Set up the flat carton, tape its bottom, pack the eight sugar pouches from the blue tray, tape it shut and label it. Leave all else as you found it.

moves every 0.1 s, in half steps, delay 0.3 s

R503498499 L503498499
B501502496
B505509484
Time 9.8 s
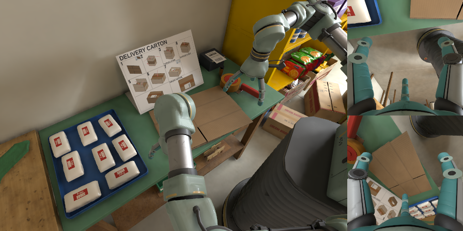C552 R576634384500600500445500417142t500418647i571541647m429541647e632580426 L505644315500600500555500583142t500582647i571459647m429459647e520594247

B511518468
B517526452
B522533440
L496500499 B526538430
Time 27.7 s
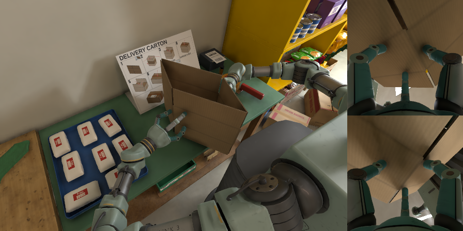C552 R548652386441500420580499441090t500447647i545526647m454526647e648635411 L507651361567500574426500567088t500550647i546473647m455474647e468630250

R524496468500524500500 L493496514500526500500t500501500
R524496468500524500500i499499500 L491496514500526500500t500501500e494508559
R525496466500524500500 L488498517500526500500t500501500e494506566
R526496469500528500500 L479498524500530500500t500501500
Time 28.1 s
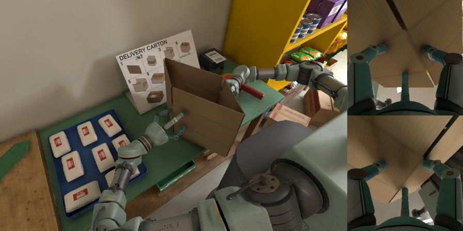C552 R549652383435500424576500435089t500447647i545525647m454526647e653636411 L506652362573500569431500573088t500551646i546473647m455474647e467631253

R530496470500530500500i499500499 L468498535500534500500
R531496473500534500500 L459498543501536503500
R531498473500534500500 L455498548499538502500m500499499
R532498471499534502500 L455498548499536502500
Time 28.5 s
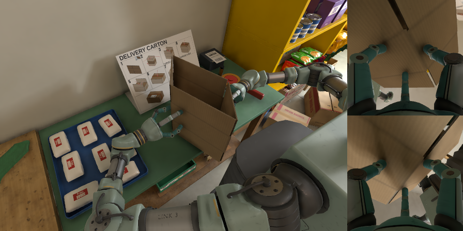C552 R552652378425500434566500425090t500447647i546525647m454526647e664638409 L504652365582499557443500582089t500552646i546473647m454474647e466632262

R530498468499530502500i500501501 L460496547500532500500
R528498463499522502500i501501501 L467494544500518500500
R524498457500514500500 L474494542500504500500i500501499
R521496454500510500500 L480494539500494500500
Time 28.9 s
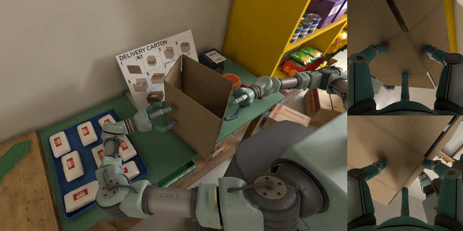C552 R557652375414500448552500414089t500447647i545526646m454526647e676640406 L497652371592500540460500592090t500553646i546473647m454473646e467634281

R519496452 L482496538500490500500
R521498452500506500500 L483496536500488500500
R525498460 L480498531500486500500
R530498475500496500500 L474496518500484500500
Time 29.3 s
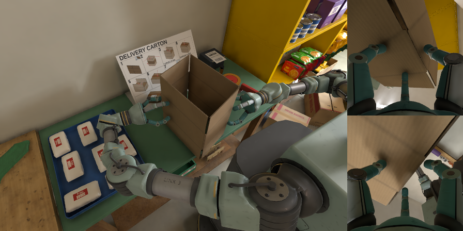C552 R560651369410500456544500410090t500447647i546527647m454526647e682642402 L492652378593500536464500593090t500553646i546474646m454473646e470634296

R537496492500488500500 L469498504500482500500
R540498506502484501500 L467498492500482500500
R539498510500482500500 L468498489500482500500
R529498508 L478496490
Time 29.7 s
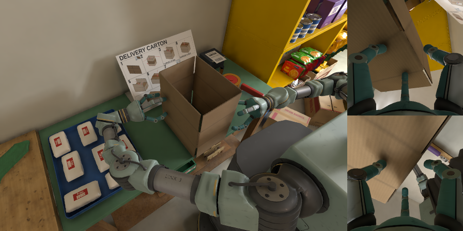C552 R564651363410500457543500410090t500447647i546527647m454526647e686643400 L489652383590500543457501590090t500553646i546474646m454473646e471634299

hold
hold
hold
hold
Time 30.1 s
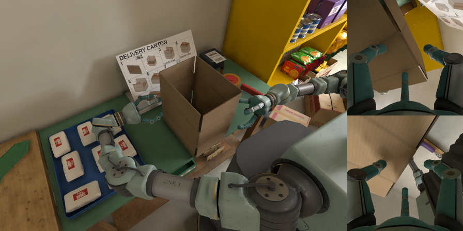C552 R569651365413500450550500413090t500447647i546527647m454526647e690640399 L484652382586500550450501586090t500553646i546474646m454473646e470634295

R506476502510500491500t500505500i495497500m505497500 L495478496489496507500t500506500i504497500m495498500
R513456507517500481500t500512500i490494500m510494500 L489460494477494511500t500514500i512493500m488494500
R517436510527500471500t500511500i490494500m510494500e508358537 L484442492467490516500t500521500i518489500m482490500
R521430512529502468500t500512500i490494500m510494500e502340530 L482436491462490518500t500514500i515491500m485491500
R521430514529502466500t500512500i489494500m511494500e501338522 L482434491460490517500t500509500
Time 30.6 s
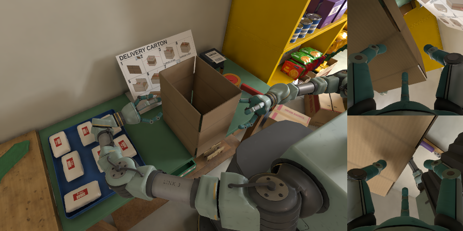C552 R570651365414501449551500414088t500448647i545526647m455526647e690639399 L483651382586501551449501586092t500554647i547473646m453473646e470634294

R521430514529502466500t500513500i489494500m511494500e500338511 L481436493460490517500t500505500
R518430515529502466500t500513500i489494500m511494500e497346501 L481436493460490517500
R517424510532502465500t500513500i489493500m511494500e488346492 L481432493457488519500t500501500
R513416505534502459500t500506500i490494500m510494500e480340484 L479424493452488521500t500499500
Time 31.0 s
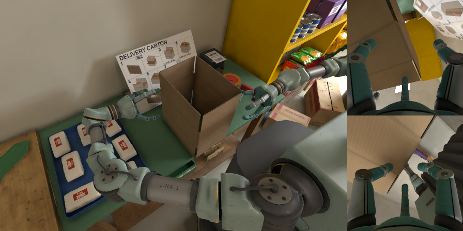C552 R572642367415521451551504414058t500464647i532519647m467518647e691617404 L480643381583518553444512582133t500574647i565463646m435463646e466624288

R508408496538504454500t500505500i495497500m505497500e463338478 L481414493447486524500
R495398479540506446500t500503499i497499499m502499499 L486408497442480526500
R481392459543508439500t500509497i492495496m507496496 L497402501439474529500
R468388442544510435500t500501500i498499500m502499500 L511402506435466532500
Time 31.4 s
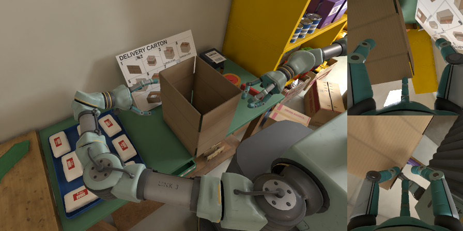C552 R575632369421544457551509415028t500479647i519511647m480511647e690593404 L477634380577537552438525574136t500577647i565462646m434462646e464612287

R458390428546512431500 L524402511435460532500
R443408416544512435500 L533406514435456534500
R429430409542510441500 L539408516437454533500
R412460401538508448500 L546420519439454535500
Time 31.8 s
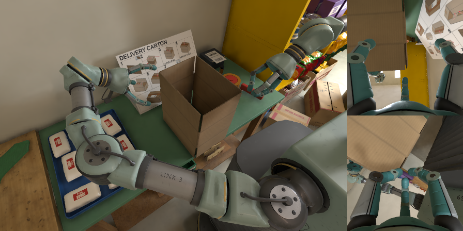C552 R574617365438573472552512415015t500485645i513508645m486508645e678562397 L475621380564563544426537556136t500576647i565462646m434462646e466595291

R400482399534506453500 L552434521440454536500
R399498402532504458500 L562458522445452540500
R406506411528502463500 L570478523450450544500
R427506429521502471500 L571496521457452544500
